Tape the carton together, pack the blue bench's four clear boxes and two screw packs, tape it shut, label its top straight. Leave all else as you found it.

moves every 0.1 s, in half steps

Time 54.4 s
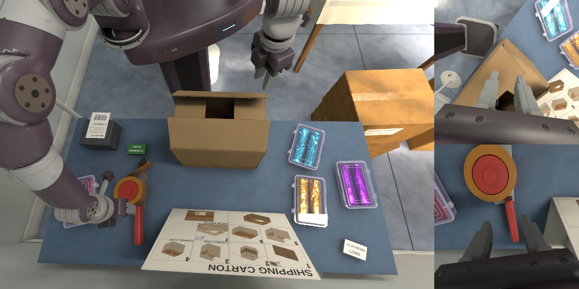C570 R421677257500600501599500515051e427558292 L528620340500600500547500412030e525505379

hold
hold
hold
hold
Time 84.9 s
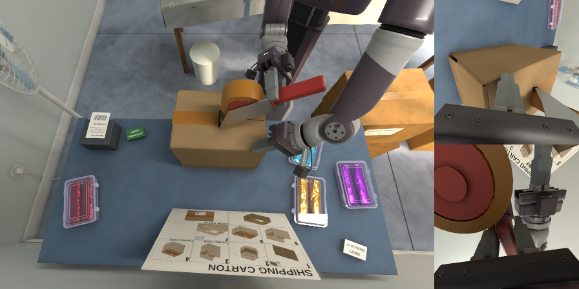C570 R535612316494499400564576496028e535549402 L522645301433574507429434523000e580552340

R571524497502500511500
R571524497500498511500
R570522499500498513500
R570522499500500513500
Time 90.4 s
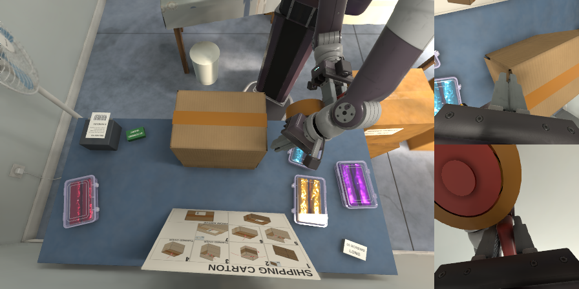C570 R573618314495500400594534495026e559559404 L537642301455589503423460549005e582539344

R499490502 L592484473463540455504
R501452503 L586470460460538456500
R504410506499500504500 L574458452456538461505
R508388507 L540440440452538475500
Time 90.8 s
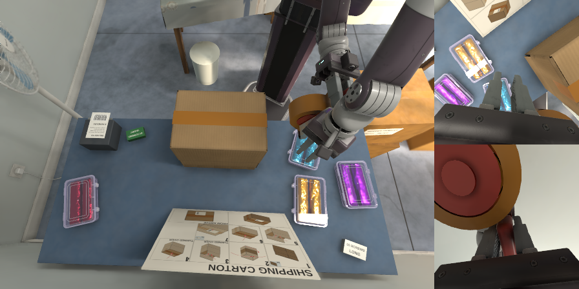C570 R573612314495500400594535495026e558551407 L556638293483597485434501575020e584531348

R507392509501500504500 L508428433449538489503
R498430523506500508500 L490416431445538494500
R486478540511498510500 L486410431444536495504
R472532562519496513500 L482404437444534495500
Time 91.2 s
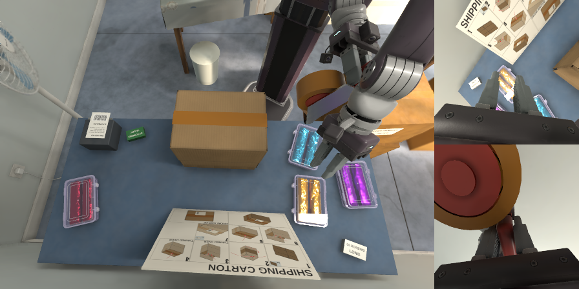C570 R573595318495505400592540498026e556537413 L557620277481584450460540582027e586524353

R460566579524496515500 L486398442441530492504
R436578581526502516500 L490396450443528488500
R414568572524508515500 L494396458444524485504
R402552557521512512500 L495402465445520483500
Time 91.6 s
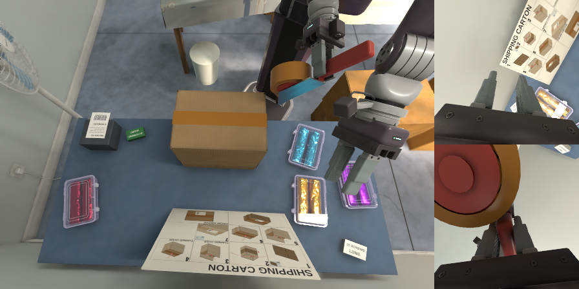C570 R560609334494523403587548505027e551533417 L555599265473559424481574565035e589519357

R397538547518516508500 L495412471446520483504
R398526538513518505500 L491424482450522480500
R403518536511520504500 L481434493453526477505
R402512538509520503500 L461454514458536475500
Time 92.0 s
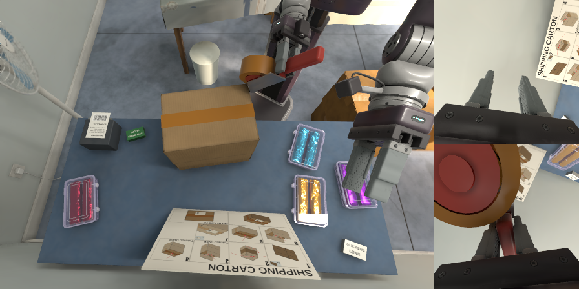C570 R539616342481533407586550500026e544531417 L553583260465533412502594534044e590517359

R398510543509522503500 L440476532464546470505
R392510549509524503500 L431496546467554467500
R388506554510526501500e455486514 L430514556471556469504
R383506561510528501500e454484518 L433532566473558469500
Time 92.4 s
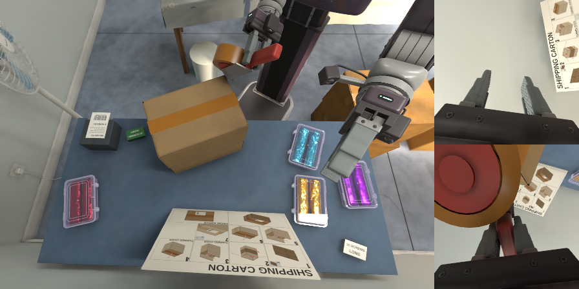C570 R517618352467539414585551490026e535529419 L540581268440522423531595503053e590519358

R383504569510530501500e454486518 L438546574474558470504
R391504574508532501500e457486519 L447558579476558471500
R400504580509532499500 L452566583476560472504
R411504579509530499500 L461570588475560474500
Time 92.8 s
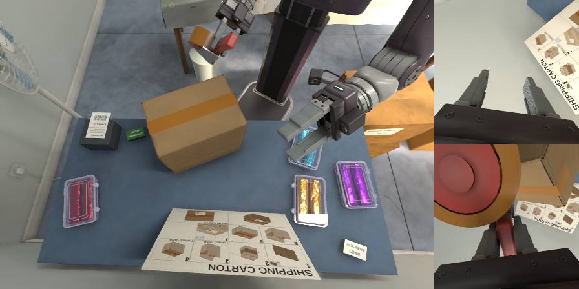C570 R494619367450544426582551475026e525526424 L528592283418525449545584468061e590524354

R421504576509528499500 L468568593472560477503
R430504573507526498500 L478566594471560481500
R436504575505526498500 L486564595470560483504
R430508590508530496500 L494560597469560487500
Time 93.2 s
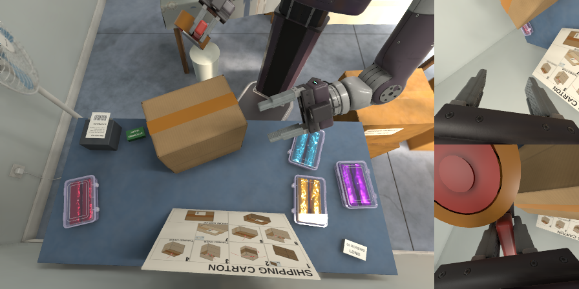C570 R479621382438549438578551463026e518524428 L522606303406530481534566433068e589531349

R420512603508536494500 L500556597467562491503
R409516604502542494500 L507552596465562496500
R406518592499542497500 L516552594466560501503
R440512557500528500500 L523548593465560505500
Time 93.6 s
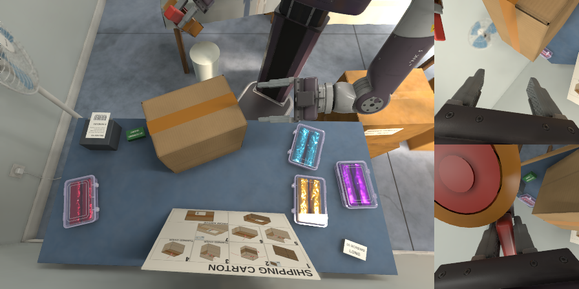C570 R461624402426552457567548444026e508525432 L523618323407533516501545411074e589539345

R479502524 L530542589464562511503
L538540585465562515500
L546538582466560520503
L549532578465558526500
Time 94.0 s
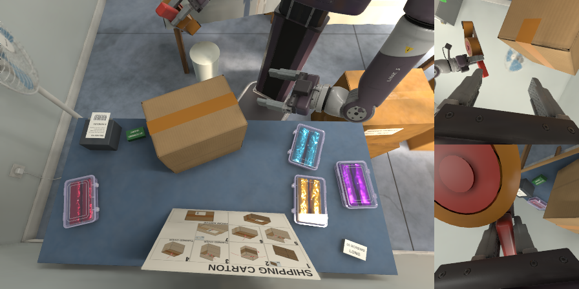C570 R458625405424552461564548440026e506526433 L531626341418531547456518412080e588547342

L548528570467554527500
L532518543480534516500
L512508515
L503502503500502500500
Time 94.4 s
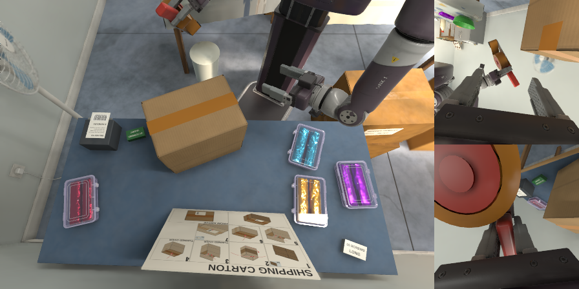C570 R458625405424552461564548440026e506526433 L537630350428530563434498425080e588551341

L501500503
hold
hold
L499500502
hold
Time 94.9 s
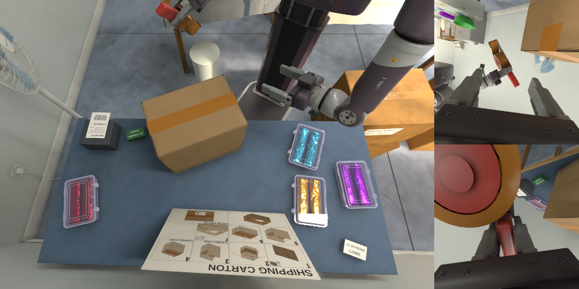C570 R458625405424552461564548440026e506526433 L537630350428530563434498425080e588551341

L499500502
hold
R504496501
hold
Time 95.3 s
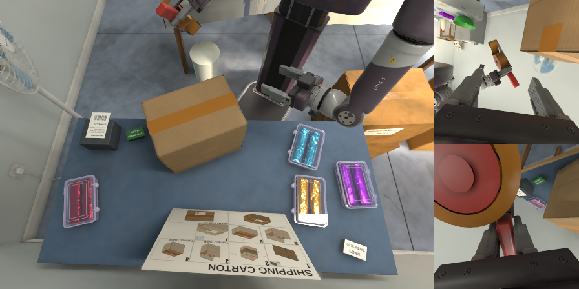C570 R458625405424552461564548440026e506526433 L537631350428530563434498425080e588552341

B501498503
B504493511
R499498504 B509487523
R495500502503500499500 B515480536
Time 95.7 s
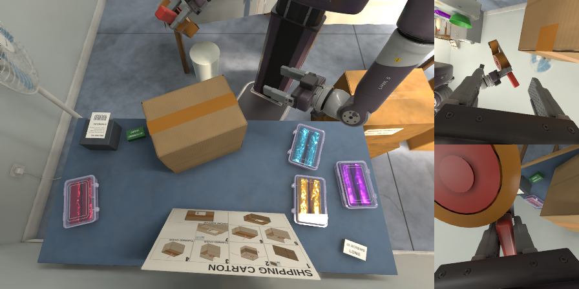C570 R457624399426552458567548443026e504526430 L538630348425529559437498422080e588552341

B520473547
B523468557
B526464565
B530461571
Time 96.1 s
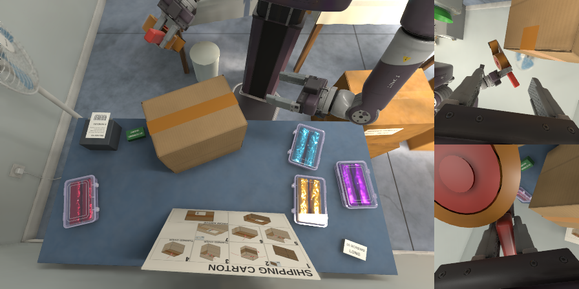C570 R449625377435553445576548456026e492525417 L538631341416530545452498412080e590552343

B532458576
B533457578
B532457578
B532459575
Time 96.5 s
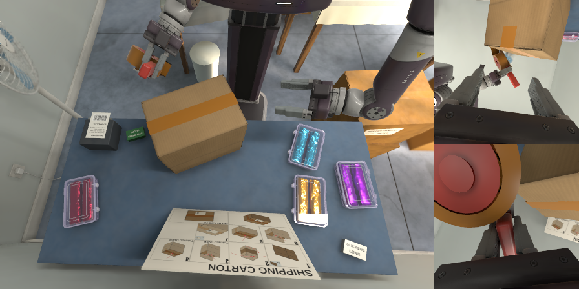C570 R446625347449553432584548475026e478525396 L541631332408530525474499404080e591552346

B530461571
B527465565
B523469556
B518474546
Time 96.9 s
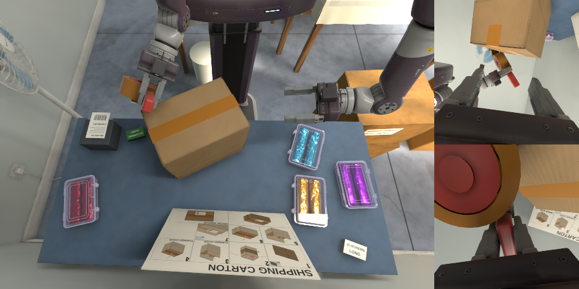C570 R449625322463553424587548491026e472525376 L545631326405530507492499400080e592552349

B514480536
B509487524
B504494511
hold
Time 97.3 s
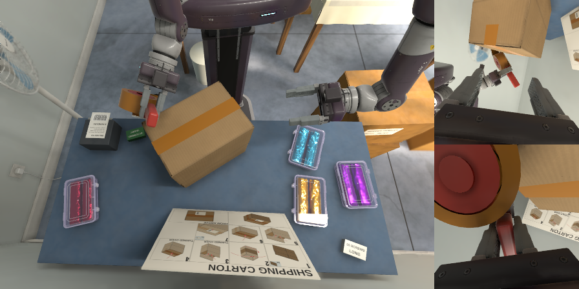C570 R451625315467553422588548496026e470525368 L546631324405530502498499400080e592551350

hold
R476472483482506490500 B500500500
R450450461465512479500e459502496
R438444459458514475500e453502494
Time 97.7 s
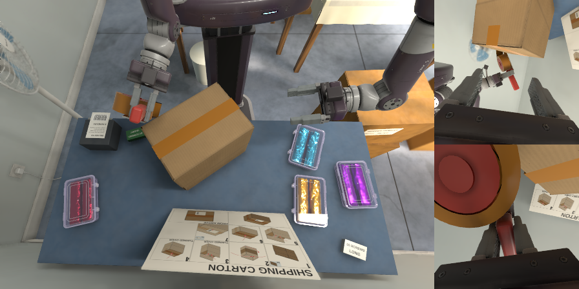C570 R445618310468542415592537484026e465525368 L547631324404529502498498400080e592552350

R444450468461510474500e457510496
R458480481470508477500
R468514493482506479500
R475552506495506483500
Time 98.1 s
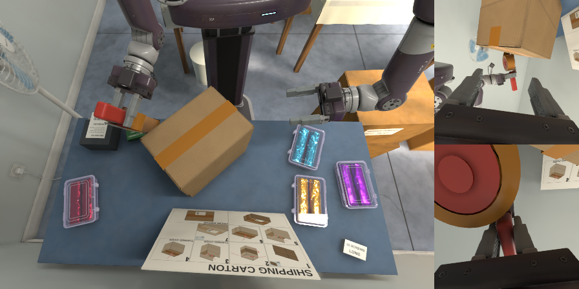C570 R436618306470530409595515473026e457530366 L547631324405530502498498400080e592552350

R478584514508506490500
R486608516513506492500
R492620516514504490500
R495626515512502491500
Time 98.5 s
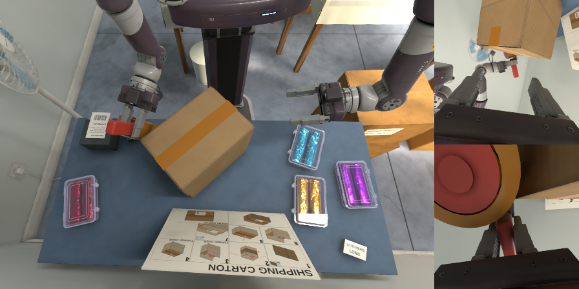C570 R433641308470538413595509471026e451547357 L547631324405530502498498400080e592552350

R494624513512502491500
R497600508520502490500
R500614517548502489500
R492424470477498507500
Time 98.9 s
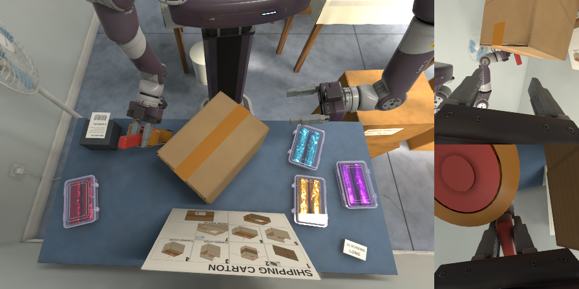C570 R433659308472550418595506471026e448561353 L547631324405530502498498400080e592552350

L500496500
hold
hold
hold
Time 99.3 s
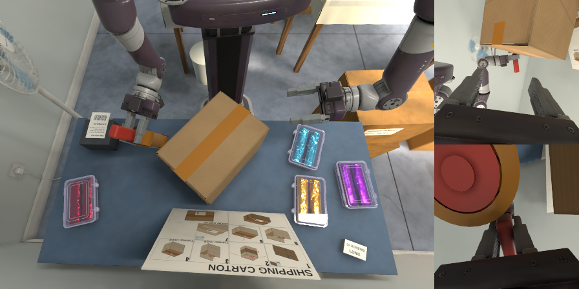C570 R432646306471534410596505471026e448558355 L547630324404530502498498400080e592551351

R500524517515502501500
R501550532528504499500
R502556530533504497500
R500552517534504493500
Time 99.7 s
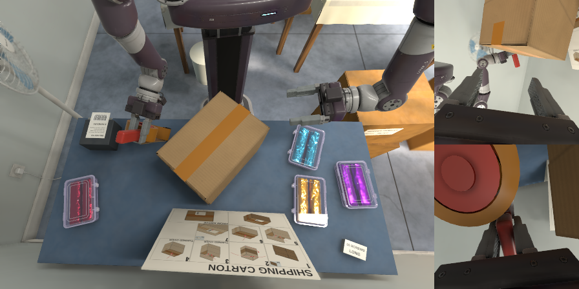C570 R432656310470551419595509470026e448558354 L547630324405530502498498400080e592551350

R497552503536502489500 L501498504
R494554492536500487500
R493554485536498487500
R493554483536500487500
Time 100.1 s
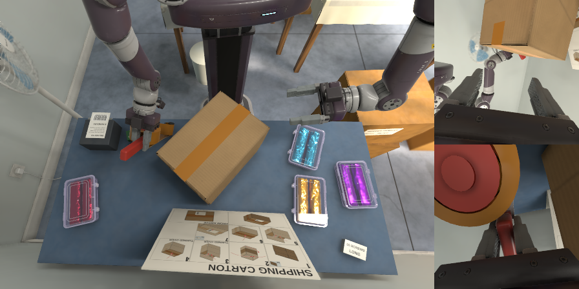C570 R431669308476573436596507472026e447558350 L547630324405530502498498400080e592551350

R492552480538500488500
R493550478538500488500
R491548476536500487500
R490548475534500488500
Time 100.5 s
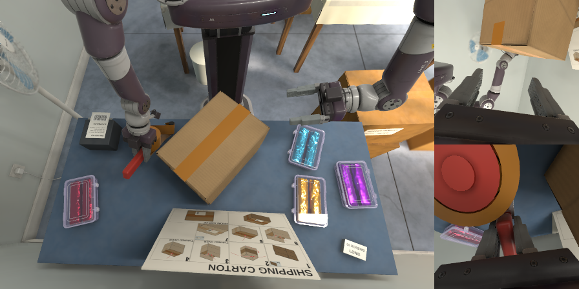C570 R429680303483588455596505473026e445561344 L547630324405530502498498400080e592551350

R490550475534500488500
R491552476532500488500
R493554478531498490500
R493554485529498489500
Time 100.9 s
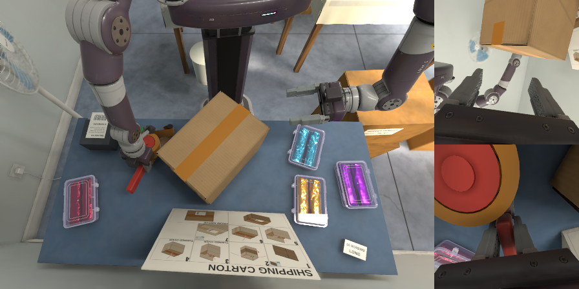C570 R427694297493598481597502475027e443573338 L547630324405530502498498400080e592551351

R491550490524500491500
R494544492521500495500
R497538497518500496500
R498530499514500496500
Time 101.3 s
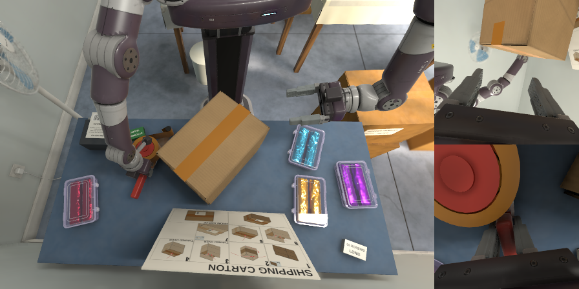C570 R426703295499600497597500475027e441588335 L547630324405530502498498400080e592551351

R500516500507500498500
R500504500500500500525
hold
hold
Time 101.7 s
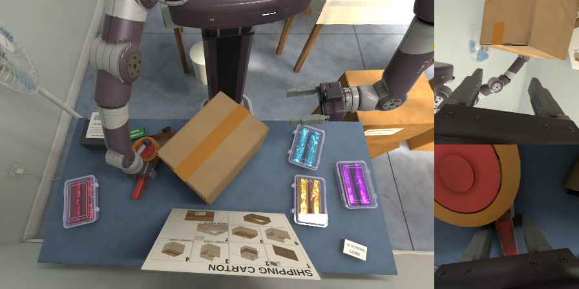C570 R426705295500600500597500475052e441593335 L547630324405530502498498400080e592551351

hold
hold
hold
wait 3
R501460503 L472480537506492508500
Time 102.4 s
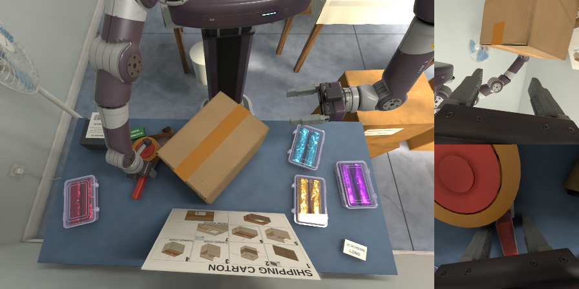C570 R426705295500600500597500475052e441593335 L546630325404529501498499400080e592551350

R500424500497500501500 L443466571509482516500
R491414482488502504500 L437474584512478515500
R484424461478502507503 L444494576511478510500
R473432425466502512500 L459524551509478505500
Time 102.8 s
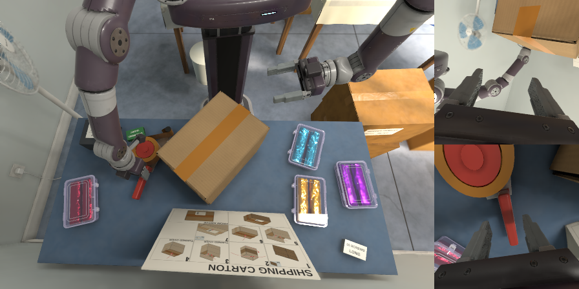C570 R423688288496599488596501474055e441576335 L534627341403521488514507401080e589547354

R464436396454502516500 L474556527506480500500
R462430385447502520500 L489584507502482494500
R462418389447502520503 L498602495495484490500
R466404397445502519500 L505614491490484486500
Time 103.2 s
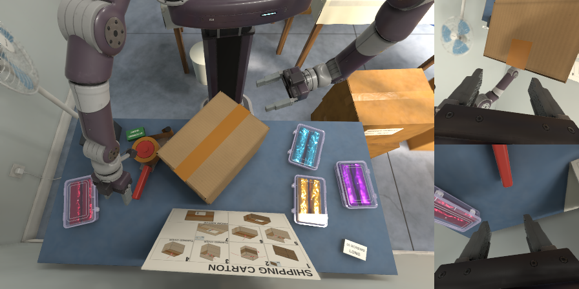C570 R415673264482586453596504471058e441571335 L531646342406524475527506404080e589562352

R467396406445502519500e501476498 L508610488489486483500e502554494
R470386411445502519500 L507570492494492487500
R471380418445502517504 L503524499
R477374426445500517500
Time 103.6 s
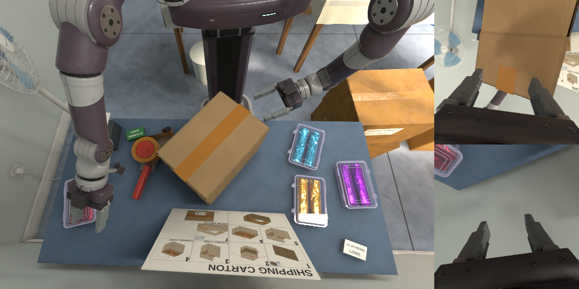C570 R408649245472558424595504468062e442566335 L532659340409529470531500405080e589574351

R488374437446498515500
R520386441454486505500
R557400446461470497504
R587422456470456494500
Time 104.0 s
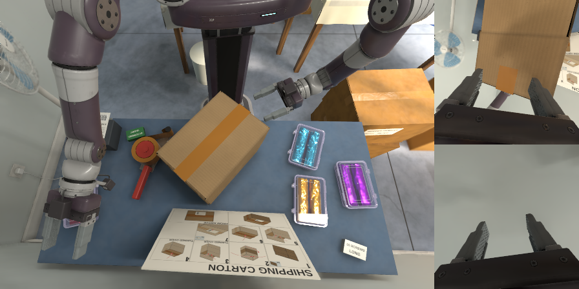C570 R415626232483530406598498481066e442562336 L532658340409529470532500405080e589574351

R602438468479448493500
R609454485489444494500
R612470501497442497504
R611488515504440501500
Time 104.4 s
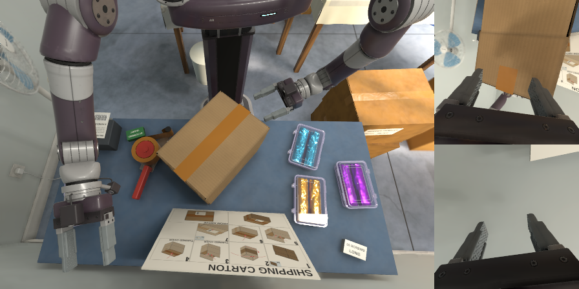C570 R435618229517524404598494516070e442559335 L532658340409529470532500405080e589574351

R602506529509440505500
R591524542515442512500
R579536553517444517504
R566548561520446522500
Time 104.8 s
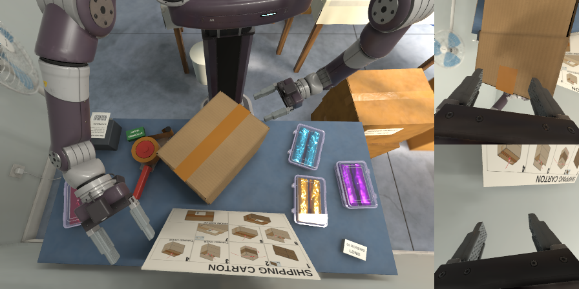C570 R455622236552534422584497554074e442559334 L532658340409529470532500405080e589574351

R550556568521448526500
R534562573521448531500
R518564576520450534504
R503568577519450536500
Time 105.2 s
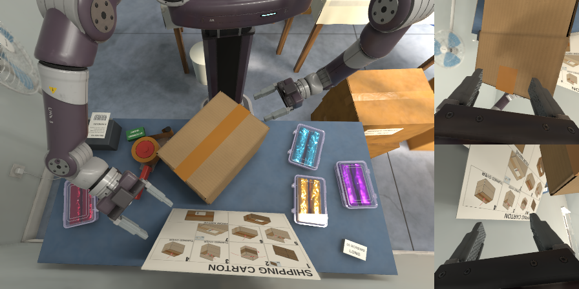C570 R463636253567559455554502584078e442560332 L532658340409529470532500405080e589574351

R488566576518452540500
R472562575515452541500
R462558573515452541500
R448552569515452543500
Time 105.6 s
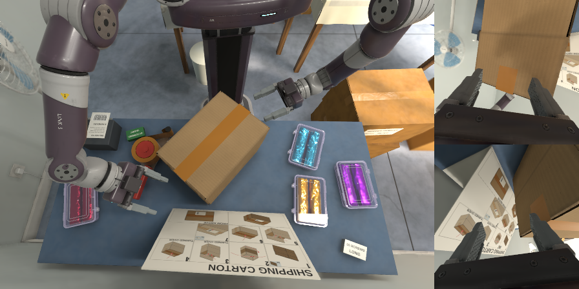C570 R456649268557581486521503598078e442563331 L532658340409529470532500405080e589574351

R443544561511454542503
R459526539507470528500
hold
hold
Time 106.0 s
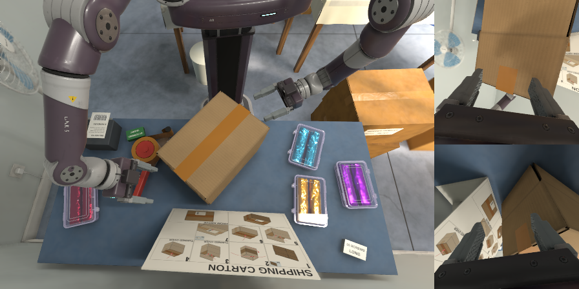C570 R450653275546589498503500600081e442564331 L532658340409529470532500405080e589574351

hold
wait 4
R503498503 L502498501
hold
hold
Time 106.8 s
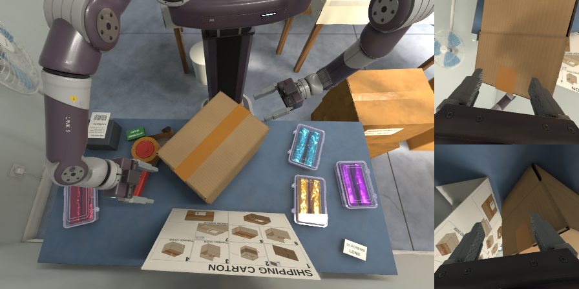C570 R450653275545589499503500600081e442564331 L532658340409529470532500405080e589574351

hold
R511504517 L491504490
R523508531 L482506479
R527506539499500496500 L489506483498500499500
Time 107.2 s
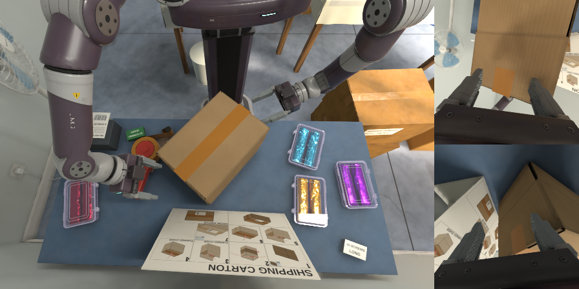C570 R453655278546589498503500600081e443561331 L530659337409529470531500405080e587574350

R524504540501500492500 L506504494498502499500
R523504544501500492500 L522502503500504500500
R521506548500500489500 L531502509500504500500
R521504548500500487500 L535502510500504500500
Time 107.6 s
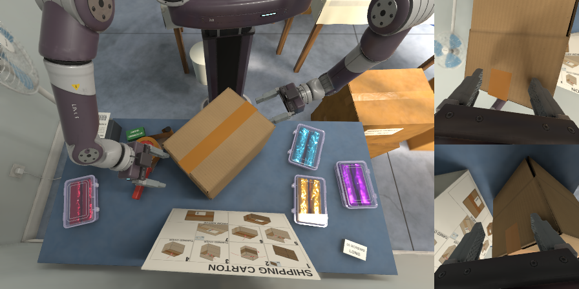C570 R457656287552585498503500600080e443556334 L535660337409529472529500404080e590575351

R521506548500500487500 L533504509500506500500
R520506545501498485500 L532504505500508500500
R520508545501498485500 L533502503500508500500
R520508545499500485500 L532502499500506500500
